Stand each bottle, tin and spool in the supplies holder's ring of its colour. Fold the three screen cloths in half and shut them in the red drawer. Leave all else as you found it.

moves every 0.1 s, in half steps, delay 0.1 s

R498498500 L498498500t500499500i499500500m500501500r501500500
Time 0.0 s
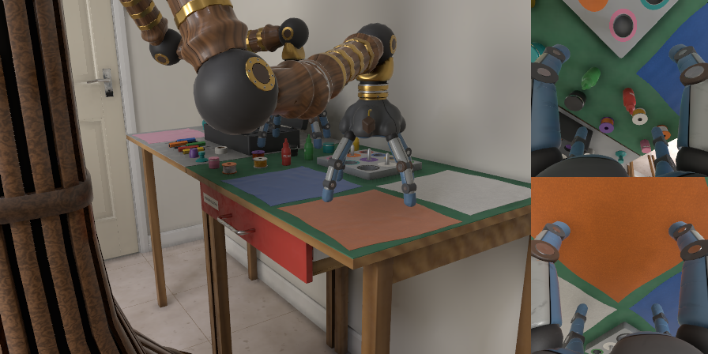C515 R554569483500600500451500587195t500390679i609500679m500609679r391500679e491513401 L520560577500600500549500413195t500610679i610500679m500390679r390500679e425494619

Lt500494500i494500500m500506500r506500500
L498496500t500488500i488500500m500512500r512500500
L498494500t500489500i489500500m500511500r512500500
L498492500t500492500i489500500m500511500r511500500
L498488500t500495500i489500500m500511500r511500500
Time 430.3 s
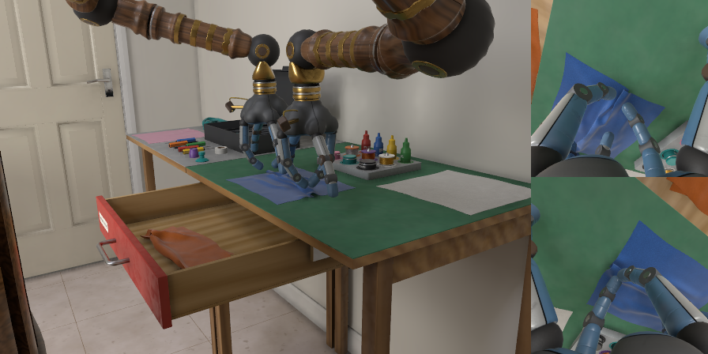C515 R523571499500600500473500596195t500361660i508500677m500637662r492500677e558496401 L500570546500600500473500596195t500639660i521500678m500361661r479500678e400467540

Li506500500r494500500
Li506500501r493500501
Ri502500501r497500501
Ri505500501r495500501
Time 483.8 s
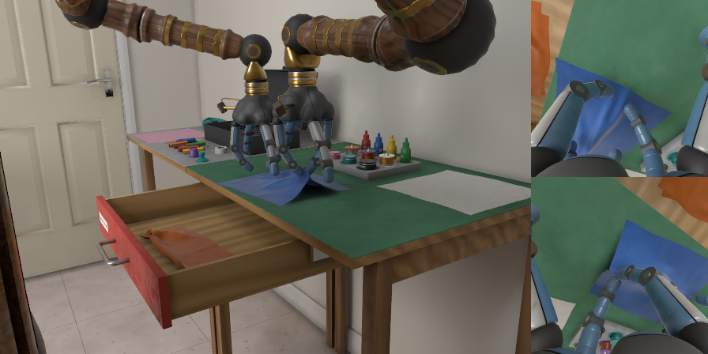C515 R520563499500600500473500596195t500361660i509500678m500639661r491500678e559495401 L495570543500600500473500596195t500639660i526500679m500362662r475500679e395469539

hold
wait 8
L496498495
L495500494e504494502
L494502492e503498500
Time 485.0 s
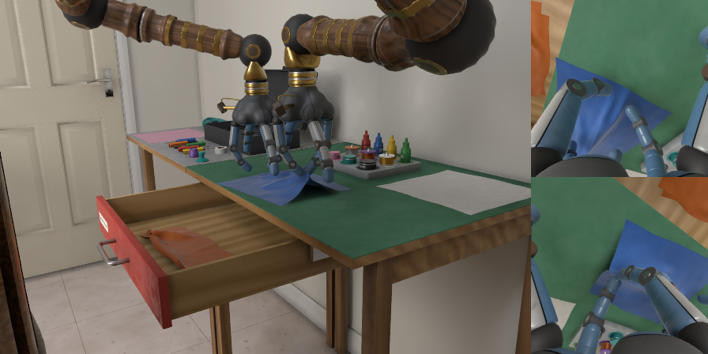C515 R520563499500600500473500596195t500361660i509500678m500639661r491500678e559495401 L495570543500600500473500596195t500639660i530500679m500362662r470500679e395469539

L494504489
L494506489
L495506494
L496508495
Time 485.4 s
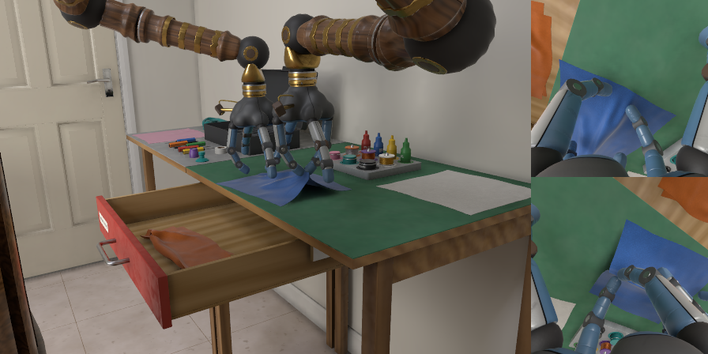C515 R520563499500600500473500596195t500361660i509500678m500639661r491500678e559495401 L493572542500600500473500596195t500639660i530500679m500362662r470500679e394469539

L496510495
L499508496
L500504497
L500502497
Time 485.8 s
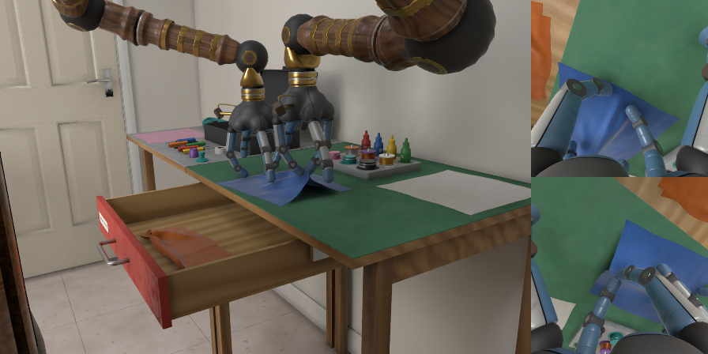C515 R520563499500600500473500596195t500361660i509500678m500639661r491500678e559495401 L493574542500600500473500596195t500639660i530500679m500362662r470500679e393471539

hold
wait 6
Li495500500r505500500
hold
Li495500500r505500500
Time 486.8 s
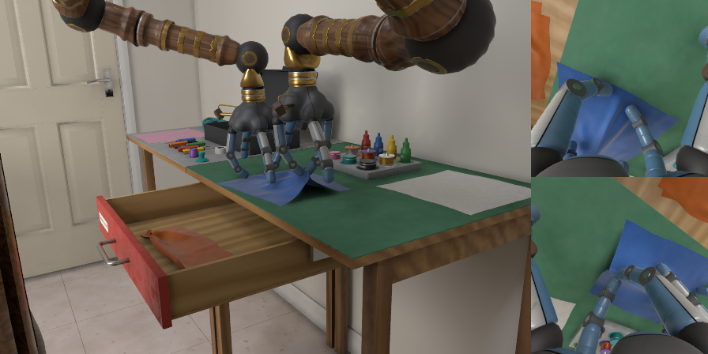C515 R520563499500600500473500596195t500361660i509500678m500639661r491500678e559495401 L493574542500600500473500596195t500639660i530500679m500362662r471500679e393471539

Li495500500r505500500
Li495500500r505500500
Li495500500r505500500
Li495500500r505500500
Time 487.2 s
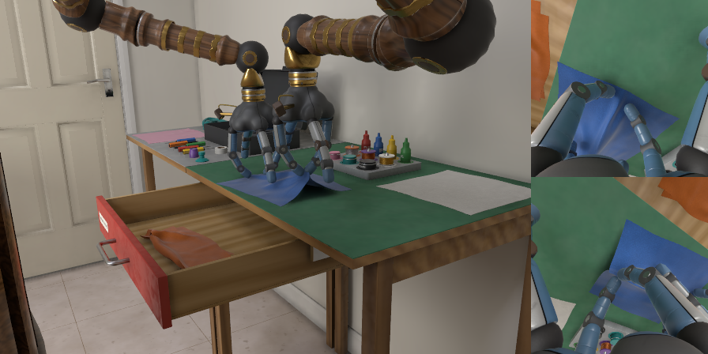C515 R521563499500600500473500596195t500361660i509500678m500639661r491500678e559495401 L493574542501600500473500596195t500639660i524500679m500362662r474500680e393471539

Li495500500r506500499
Lr507500498
Lr507500498
hold
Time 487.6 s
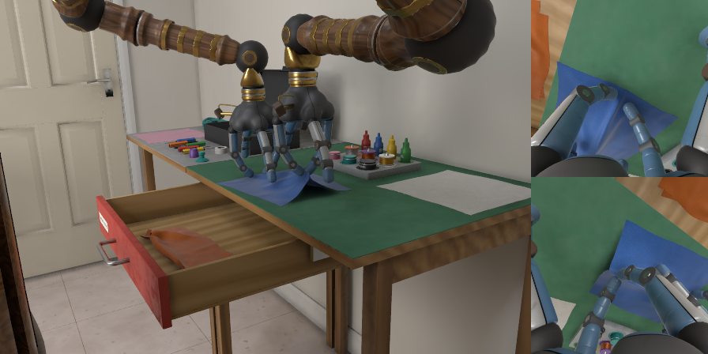C515 R521563499500600500473500596195t500361660i509500678m500639661r491500678e559495401 L493574542501600500473500596195t500639660i518500679m500362662r477500680e393471539

hold
hold
hold
L497500497
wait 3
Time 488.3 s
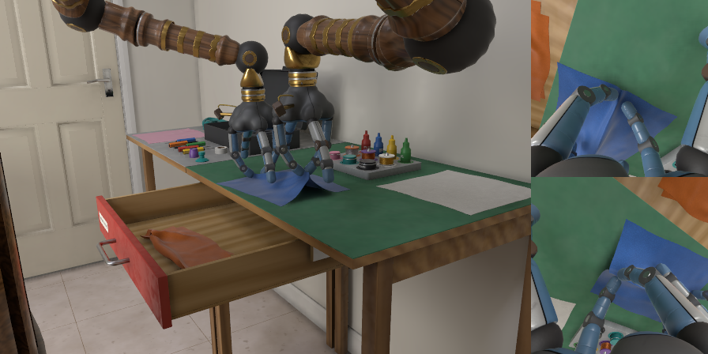C515 R520563499500600500473500596195t500361660i509500678m500639661r491500678e559495401 L493574542501600500473500596195t500639660i517500679m500362662r481500679e393471539

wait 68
L496500495
hold
L496500495
L495500494
L493500495
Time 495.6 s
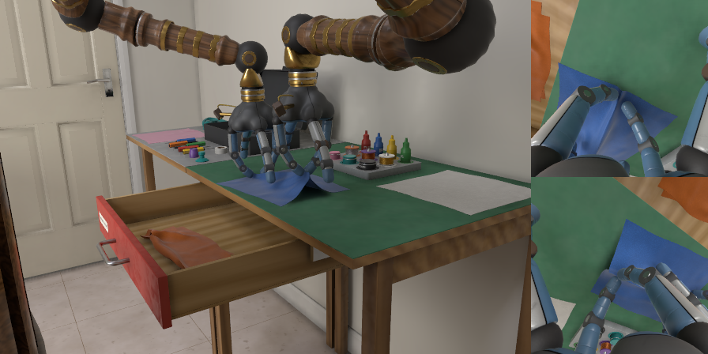C515 R520563499500600500473500596195t500361660i509500678m500639661r491500677e559495401 L493574541501600500473500596195t500639660i517500679m500362662r481500679e393471539

hold
hold
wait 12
Li495500499r505500500
hold
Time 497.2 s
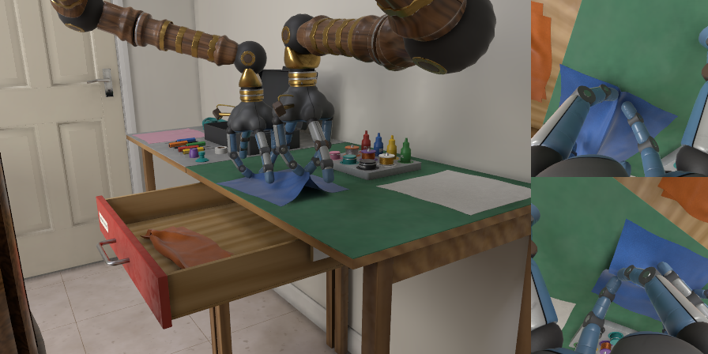C515 R520563499500600500473500596195t500361660i509500678m500639661r491500677e559495401 L492574541501600500473500596195t500639660i517500679m500362662r481500679e392471538

Li494500499r506500499
Li494500498r508500497
Li493500498r509500497
Li495500498r509500496
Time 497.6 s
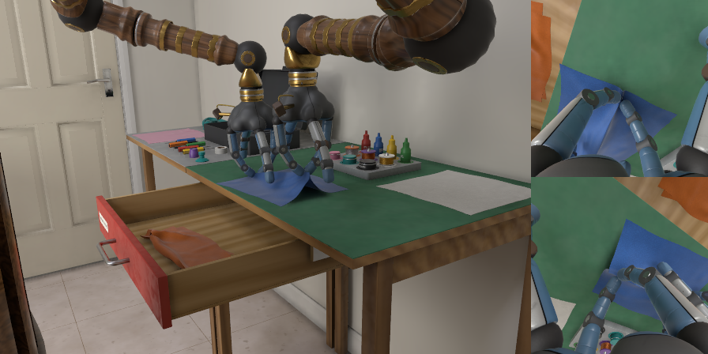C515 R520563499500600500473500596195t500361660i509500678m500639661r491500677e559495401 L492574541501600500473500596195t500639660i509500677m500362662r487500679e392471538

hold
L499498496r506500497
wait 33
L499496498
L499492498
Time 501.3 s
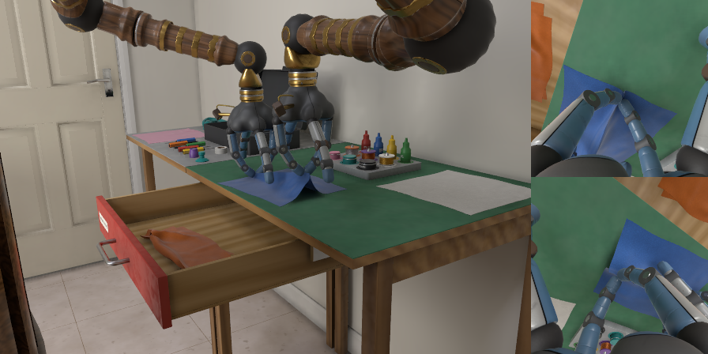C515 R520563499500600500473500596195t500361660i509500678m500639661r491500677e559495401 L492574541500600500473500596195t500639660i508500677m500362662r489500679e392471538

L499484498
R497496497 L499480498
Rr503500499 L500478500
R497496497 L500482500
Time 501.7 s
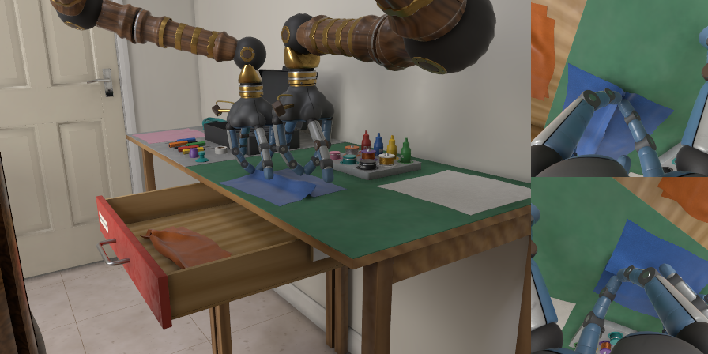C515 R520563499500600500473500596195t500361660i508500677m500639661r492500677e559495401 L492572541500600500473500596195t500639660i508500677m500362662r489500679e392469539

hold
hold
Ri505500501r495500501
hold
Ri505500501r495500501
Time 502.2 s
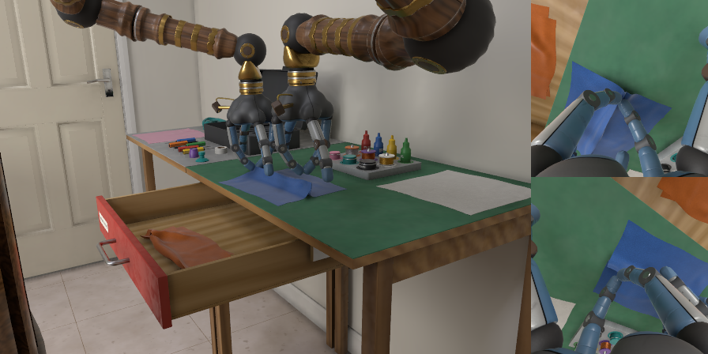C515 R520563499500600500473500596195t500361660i509500678m500639661r491500677e559495401 L492570541500600500473500596195t500639660i508500677m500362662r489500679e392468539

Ri505500501r495500501
Ri505500501r495500500
Ri505500500r495500500
Ri505500500r495500500
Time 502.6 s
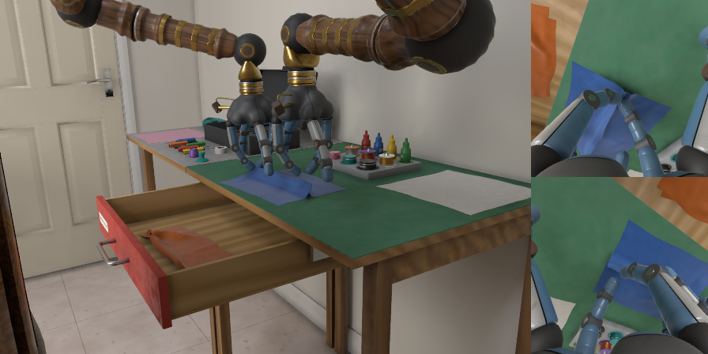C515 R520563499500600500473500596195t500361660i515500679m500639661r485500678e559495401 L492570541500600500473500596195t500639660i508500677m500362662r489500679e392468539

Ri505500500r495500500
Ri505500500r495500500
Ri505500500r495500500
Ri505500500r494500501
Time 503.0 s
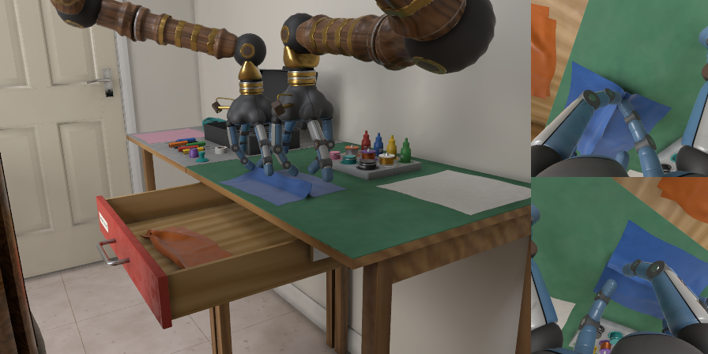C515 R520563499500600500473500596195t500361660i521500679m500639661r479500678e559495401 L492570541500600500473500596195t500639660i508500677m500362662r489500679e392468539

Ri505500500r495500501
hold
R500502497
R502508496
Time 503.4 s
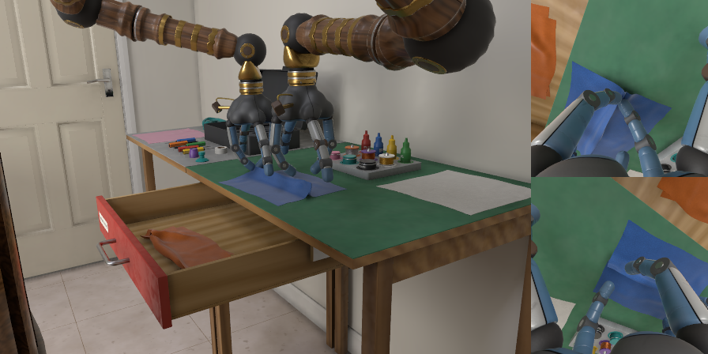C515 R520563499500600500473500596195t500361660i526500678m500639661r474500679e559495401 L492570541500600500473500596195t500639660i508500677m500362662r489500679e392468539

R505512496
R505514496
R503516497
R503516497
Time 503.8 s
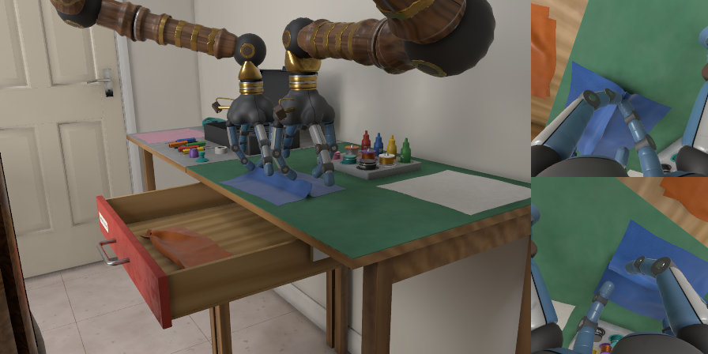C515 R521565498500600500473500596195t500361660i527500679m500639661r473500679e558496401 L492570541500600500473500596195t500639660i508500677m500362662r489500679e392468539

R502512496
R500508497
R500504497
hold
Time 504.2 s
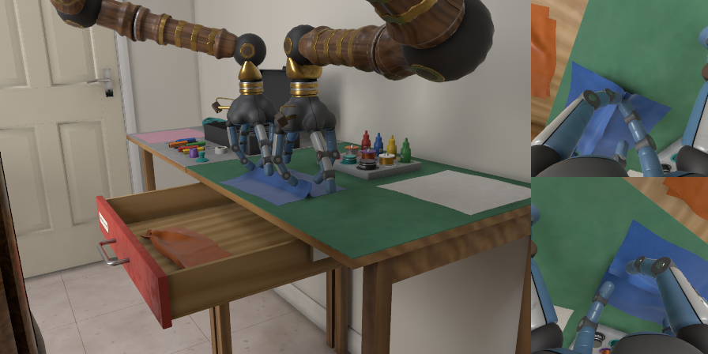C515 R521568498500600500473500596195t500361660i527500679m500639661r473500679e558498400 L492570541500600500473500596195t500639660i508500677m500362662r489500679e392468539

hold
hold
R497502497
R499506498
R499508498
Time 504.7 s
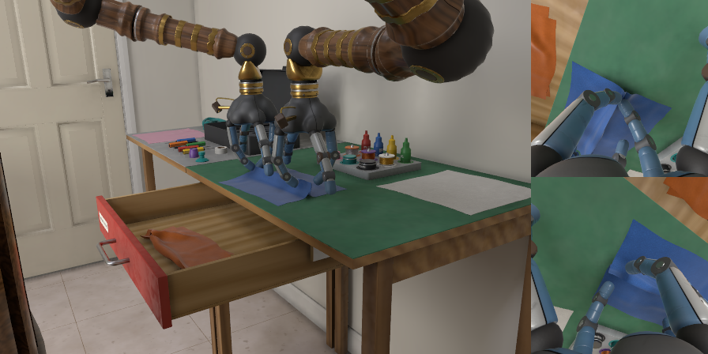C515 R521569498500600500473500596195t500361660i527500679m500639661r473500679e558498400 L492570541500600500473500596195t500639660i508500677m500362662r489500679e392468539

R500510497
R500510497
R500510497
R499510498
